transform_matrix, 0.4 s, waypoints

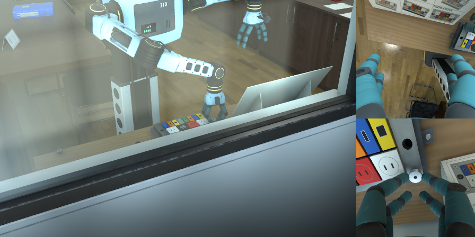R 391 98 64, 8 -4 -100, 42 91 0, 19, tips 18 -18 131, 19 17 132, -19 14 131, -19 -14 131. L 322 361 337, 0 0 -100, 0 -100 0, 112, tips 19 66 131, 19 -66 131, -19 -66 131, -19 66 131. Base. Camera 1538 -896 966, -71 49 -51, 59 81 -3
right matrix: -0.906 0.416 0.079 0.391 0.414 0.909 -0.036 0.098 -0.087 0.000 -0.996 0.064; gripper: 0.019; thumb: 0.018 -0.018 0.131; index: 0.019 0.017 0.132; middle: -0.019 0.014 0.131; ring: -0.019 -0.014 0.131
left matrix: 1.000 -0.001 0.000 0.322 -0.001 -1.000 -0.003 0.361 0.000 0.003 -1.000 0.337; gripper: 0.112; thumb: 0.019 0.066 0.131; index: 0.019 -0.066 0.131; middle: -0.019 -0.066 0.131; ring: -0.019 0.066 0.131
base: 0.000 0.000 0.000

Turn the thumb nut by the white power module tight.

right matrix: -0.274 0.961 0.030 0.379 0.957 0.276 -0.086 0.088 -0.091 0.005 -0.996 0.064; gripper: 0.000; thumb: 0.019 0.000 0.124; index: 0.019 -0.007 0.120; middle: -0.019 -0.005 0.121; ring: -0.019 0.005 0.121
left matrix: 1.000 -0.001 0.000 0.322 -0.001 -1.000 -0.002 0.361 0.000 0.002 -1.000 0.337
